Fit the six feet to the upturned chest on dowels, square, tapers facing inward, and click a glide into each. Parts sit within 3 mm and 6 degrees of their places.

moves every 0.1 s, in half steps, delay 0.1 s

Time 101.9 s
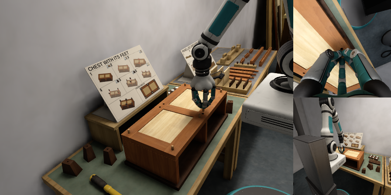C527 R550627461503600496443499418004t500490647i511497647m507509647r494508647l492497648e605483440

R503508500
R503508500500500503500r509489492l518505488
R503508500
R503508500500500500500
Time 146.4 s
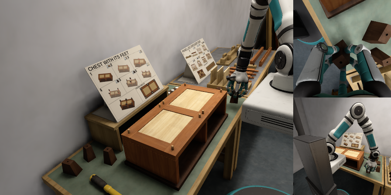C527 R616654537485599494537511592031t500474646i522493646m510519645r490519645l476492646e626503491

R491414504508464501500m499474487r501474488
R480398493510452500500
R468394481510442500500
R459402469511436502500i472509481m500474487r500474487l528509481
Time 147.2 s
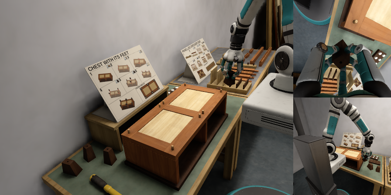C527 R600618526488599499453495588031t500473646i522493646m510519645r490519645l476492646e621484456

R437460440510432500500
R436468438510432500500
R436474435510432500500
R437478433509434498500
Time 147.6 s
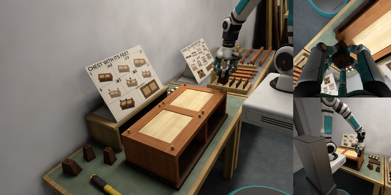C527 R586611512489599501415490552031t500473646i522493646m510519645r490519645l476492646e622481441

R435482431509434498500
R433486428509432498500
R435486424508432497500
R436486423509434496500
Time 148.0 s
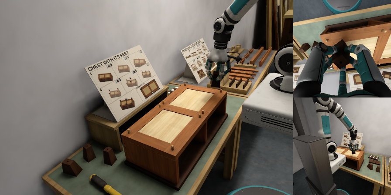C527 R569607494491600504400491496031t500473646i522493646m510519645r490519645l476492646e625480432

R437488420509434496500t500522488i471509481m503474488r497474488l529509480
R438490419508432497500
R440490417508432497500
R442490413506432495500
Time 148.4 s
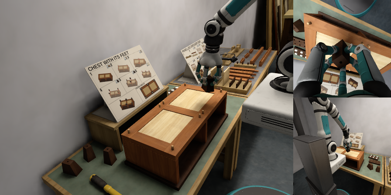C527 R557605478492599507412496452031t500473646i522493646m511519645r490519645l476492646e629480429

R445488411506432495500
R448488411505434494500
R450488410505434494500
R452488411505432494500
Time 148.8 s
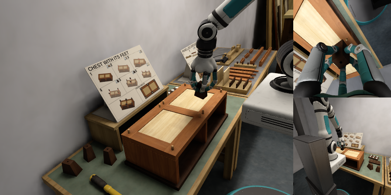C527 R546603458494599509448505415031t500473646i522493646m511519645r490519645l476492646e629480431

R455488411505432494500
R455490411504432492500
R457490410504434492500
R460492410506434491500
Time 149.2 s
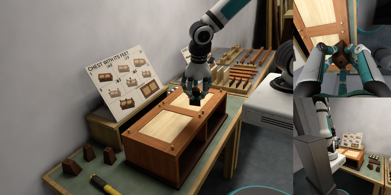C527 R536600438495599511498511401031t500473646i522493646m511519645r490519645l476492646e623480432

R460492410506432491500r497475489l530508480
R457494407503432490500
R456498405503434490500
R456506403504434489500
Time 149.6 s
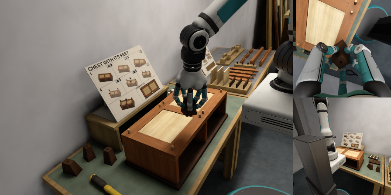C527 R526600417497599513548513413031t500473646i522493646m511519645r490519645l476492646e611481428

R455514401504436489500
R460530415504448492500
R469544433501460494500
R481548462498478497500
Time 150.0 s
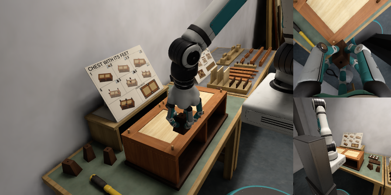C527 R517607396498599516581511442031t500473646i522493646m511519645r490519645l476492646e597486420

R491544484
R498532497498500501500
R503520500
R503512500i470508480m503475488l530508479
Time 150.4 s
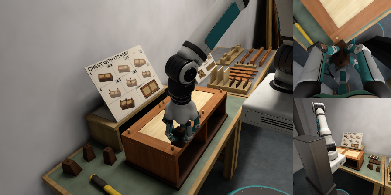C527 R516614395498599515581511443031t500473646i522493646m511519645r490519645l476492646e591488417

R503508500
hold
hold
hold
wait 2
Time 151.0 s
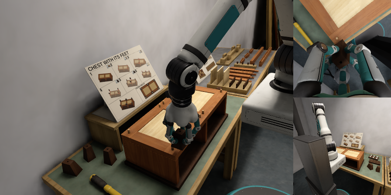C527 R516615395498599515581511443031t500473646i522492646m511519645r490519645l476492646e591489417

R502498503t500523488m503476489r496476490
hold
R502498503
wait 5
R495504506
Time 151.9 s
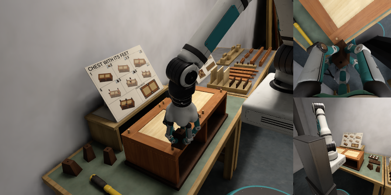C527 R516615396498599515581511443031t500473646i522492646m511519645r490519645l476492646e591489417

R486508515
R477510522500502500500
R474510525
R482510519
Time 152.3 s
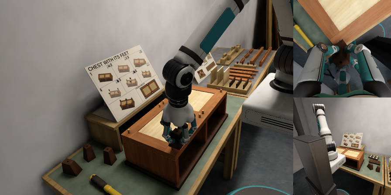C527 R512618400498599515581510442031t500473646i522492646m511519645r490519645l476492646e587490417

R490510513i470508480m503476490r496477490l531507479
R498508507
R501508502
R503506500
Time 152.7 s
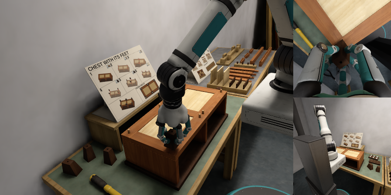C527 R510620401498599515581510442031t500473646i522492646m511519645r490519645l476492646e585492417

R503506500
R503508500
R501508502
hold
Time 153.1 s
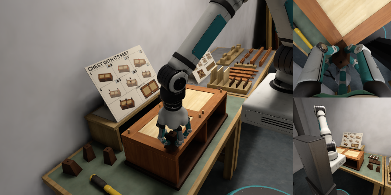C527 R510622401498599515581510442031t500473646i522492646m511519645r490519645l476492646e584492417

R501502502
hold
hold
R501512502t500535476i461511468m495468480r504468481l540511466
R501524502t500537473i458512464m493465477r506465478l543512462
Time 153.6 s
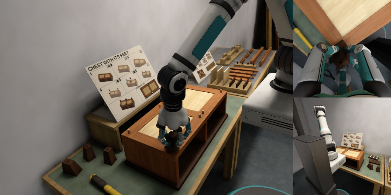C527 R510623401498599515581510442031t500473646i522493646m511519645r490519645l476492646e583492417

R501528502t500537474i458512463m493464476r506465477l543512461
R501530502t500534477i458512462
R501528502
R501526502t500533479i460513466m479466467r521466468l539513468
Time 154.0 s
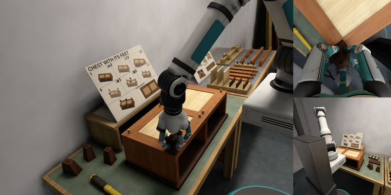C527 R510625401498599515581511442030t500474646i522493645m510519645r490519645l477492645e581494416

hold
hold
R503514500
R503504500
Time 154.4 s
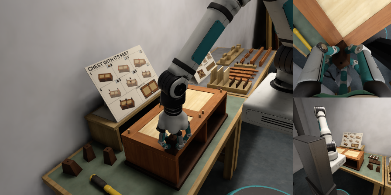C527 R510625401498599515581511442029t500475645i522494645m507520644r494520644l477494645e581494416

R503498500499500498500
R503494500
hold
hold
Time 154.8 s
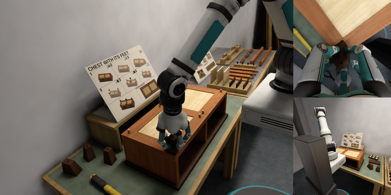C527 R510625401498599515581510442029t500475645i522494645m507520644r494520644l477494645e582494416

hold
Rt500517491i477507486m490480487r510480487l523506487
Rt500499500i499500500m500499500r500499500l501500500
Ri501500500m500501500r500501500l499500500
Rm500501500r500501500
Rt500500499i500500499m500500499r500500499l500500499
